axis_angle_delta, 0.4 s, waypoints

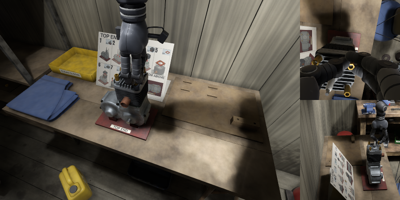R 495 134 302, 0 1 -100, -100 7 0, 0, tips 0 -11 175, 15 0 173, -15 14 178. Base. Camera 134 14 606, 66 15 -74, 21 -98 0

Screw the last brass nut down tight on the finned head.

position: -0.7 0.2 0.1; rotation: 0.00 0.00 -1.00 46.5; thumb: 0.0 2.0 -1.1; index: 0.0 -0.7 -0.3; middle: 0.0 -2.0 -0.9
base: 0.0 0.0 0.0
